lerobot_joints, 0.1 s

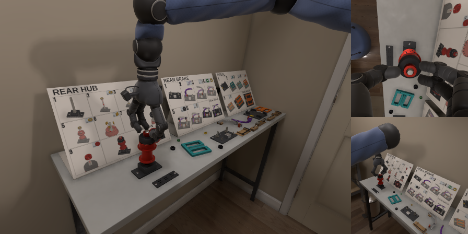R joints 115 38 -119 96 -76 16 168, 820 -286 147, 1 -3 -100, 92 -39 2, 35, tips 0 -29 159, 15 28 160, -15 28 160. Torso joints 675. Base. Camera 548 162 421, 34 -86 -38, -92 -39 7
{"j1.pos": 114.8, "j2.pos": 38.2, "j3.pos": -118.7, "j4.pos": 96.0, "j5.pos": -76.1, "j6.pos": 16.1, "j7.pos": 168.2, "grip.pos": 23, "thumb_x.pos": 0.0, "thumb_y.pos": -29.0, "thumb_z.pos": 158.6, "index_x.pos": 15.2, "index_y.pos": 28.2, "index_z.pos": 160.4, "middle_x.pos": -15.2, "middle_y.pos": 27.9, "middle_z.pos": 160.3, "t1.pos": 674.5, "forward.pos": 0.0, "left.pos": 0.0, "turn_left.pos": 0.0}

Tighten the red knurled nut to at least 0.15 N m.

{"j1.pos": 117.6, "j2.pos": 37.6, "j3.pos": -120.6, "j4.pos": 96.1, "j5.pos": -75.6, "j6.pos": 18.3, "j7.pos": 163.8, "grip.pos": 22, "thumb_x.pos": 0.0, "thumb_y.pos": -28.5, "thumb_z.pos": 158.9, "index_x.pos": 15.2, "index_y.pos": 27.3, "index_z.pos": 160.5, "middle_x.pos": -15.2, "middle_y.pos": 28.0, "middle_z.pos": 160.2, "t1.pos": 673.5, "forward.pos": 0.0, "left.pos": 0.0, "turn_left.pos": 0.0}
